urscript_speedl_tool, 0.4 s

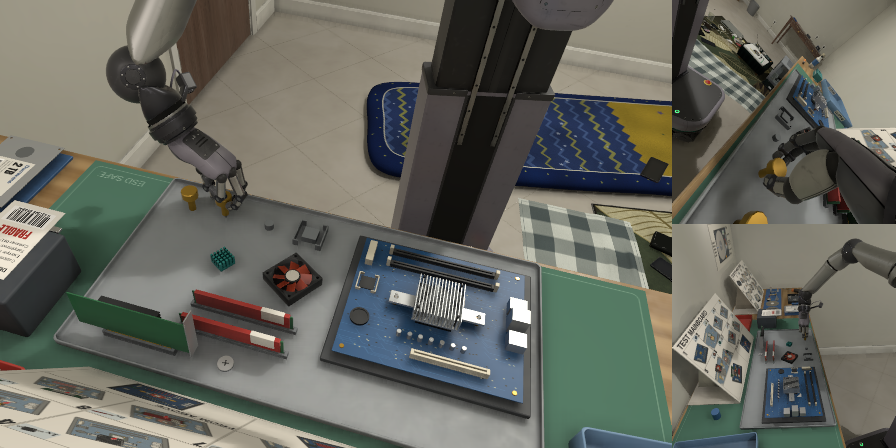R -135 515 533, 0 100 0, 90 0 -43, 18, tips 13 24 104, 20 55 105, 5 55 105, -9 34 50. Base. Camera 1361, 4 73 69, 100 -6 0

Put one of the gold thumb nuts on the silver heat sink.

speedl(in_tool([0.000, 0.000, -0.026, 0.00, 0.00, 0.00]), a=5)
rq_move(246)
set_thumb([0.000, 0.000, 0.000])
set_index([0.000, 0.000, 0.000])
set_middle([0.000, 0.000, 0.000])
set_ring([0.000, 0.001, -0.002])
set_base([0.000, 0.000, 0.000])
